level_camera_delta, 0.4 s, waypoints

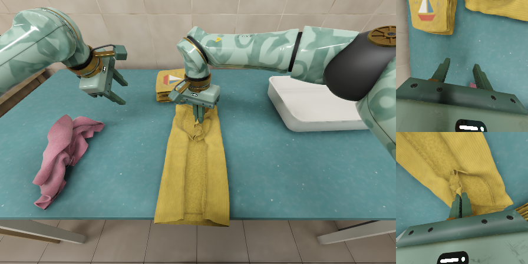R 4 351 366, 3 100 -2, -90 4 44, 3. L -238 281 411, 14 89 44, 1 44 -90, 55. Base. Head 0 49. Camera 417, 0 75 66, 100 0 0

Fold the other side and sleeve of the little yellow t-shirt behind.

R477500511500527496498 L500500500500500500501 B500500500 E500500
